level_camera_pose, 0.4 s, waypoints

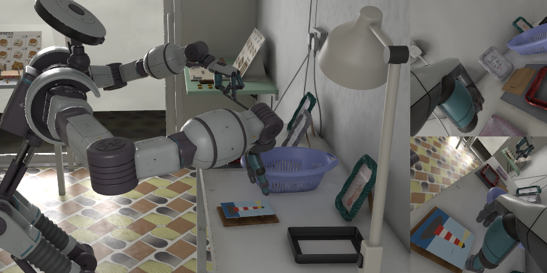R 169 724 1593, 21 98 -4, -15 7 99, 86, tips 21 5 154, 34 111 155, 9 111 155. L 119 651 2292, 30 94 -14, -85 33 42, 0, tips 30 -54 100, 26 -60 154, 8 -55 93. Base. Camera 827, 0 34 94, 100 0 0
R542681648521598496485507599086t500500500i500500500m500500500 L530663823530594486415533542000t500500500i500500500m500500500 B500500500

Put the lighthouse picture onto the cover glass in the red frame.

R542695646499600499484501599088t500499500 Lt501500500
